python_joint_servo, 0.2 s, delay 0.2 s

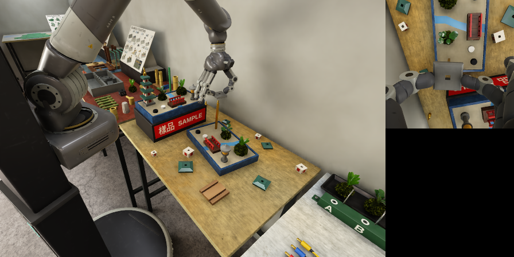R joints 53 36 42 96 -58 76 -163, 562 -254 220, -9 -15 -99, -81 58 -1, 41, tips 0 -36 159, 30 100 175, 0 28 160, -30 95 176. Torso joints 782. Base. Camera -175 -585 581, 70 44 -56, 54 -84 0
arm.servo_j([0.928, 0.628, 0.740, 1.671, -1.016, 1.324, -2.845])
arm.gripper.move(0.041)
arm.move_thumb(0.000, -0.036, 0.159)
arm.move_index(0.030, 0.100, 0.175)
arm.move_middle(0.000, 0.028, 0.160)
arm.move_ring(-0.030, 0.095, 0.176)
torso.move(0.782)
base.move(0.000, 0.000, 0.000)

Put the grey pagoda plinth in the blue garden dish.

arm.servo_j([0.929, 0.652, 0.752, 1.689, -1.032, 1.284, -2.872])
arm.gripper.move(0.026)
arm.move_thumb(0.000, -0.031, 0.156)
arm.move_middle(0.000, 0.020, 0.157)
arm.move_ring(-0.030, 0.094, 0.176)
